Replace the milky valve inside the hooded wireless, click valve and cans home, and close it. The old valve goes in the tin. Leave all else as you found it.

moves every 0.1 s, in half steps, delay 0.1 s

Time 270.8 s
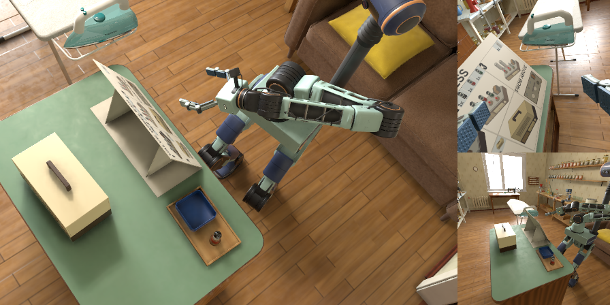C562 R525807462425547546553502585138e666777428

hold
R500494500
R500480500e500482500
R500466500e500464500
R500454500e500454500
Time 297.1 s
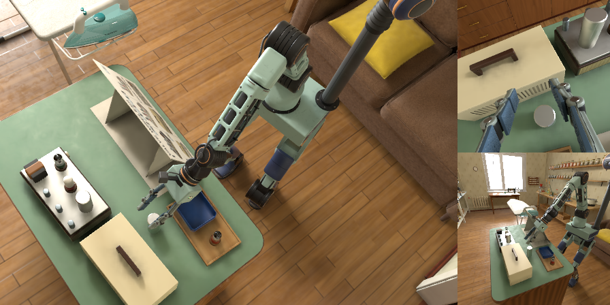C562 R497832363445575463444500583054e575723444

R414458525
R411472537
R411482547
R414492555
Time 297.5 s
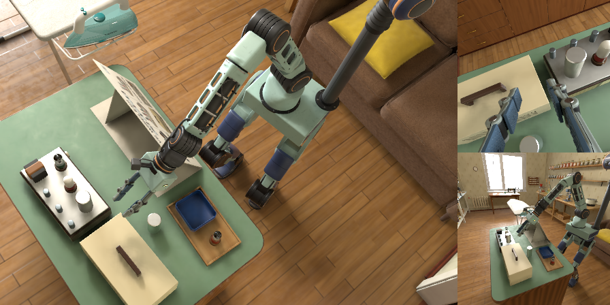C562 R476821368445575463444500583044e563725453

R416502561
R420510562
R425516566
R432518565
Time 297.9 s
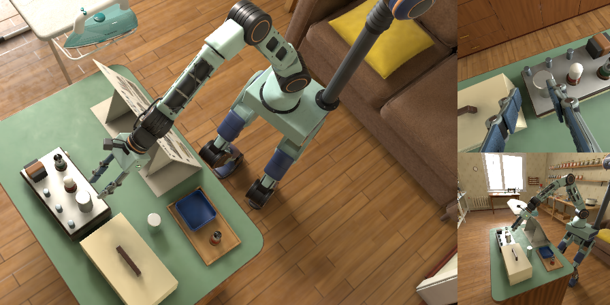C562 R458821381445575463444500583044e552729462

R435520562
R450520547
R467518532
R486510514
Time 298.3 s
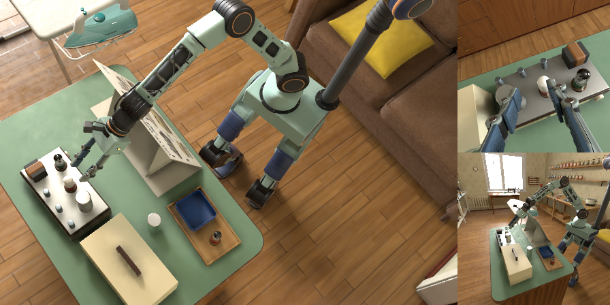C562 R444825394445575463444500583044e543734471

hold
R500500500
hold
hold
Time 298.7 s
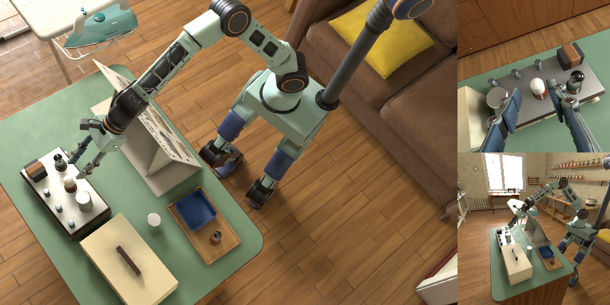C562 R442826396445575463444500583044e542735472

R493510497
R484524491
R476540486
R470550483
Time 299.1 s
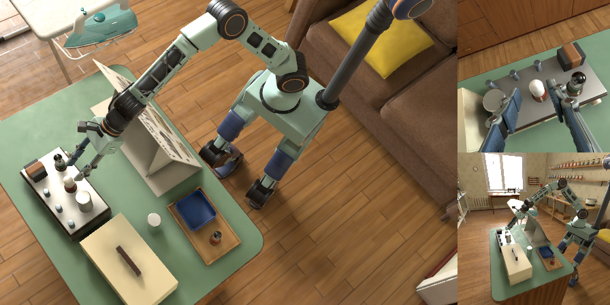C562 R440830395445575463444500583044e540737471

R471552486
R476550484
R481538488
R487528490
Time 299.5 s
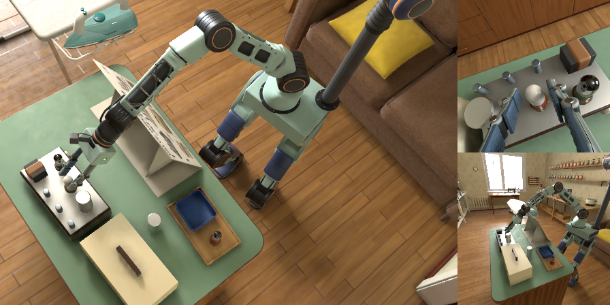C562 R434841391445575463444500583044e533746466

R494512498
hold
hold
R500500500500500500471
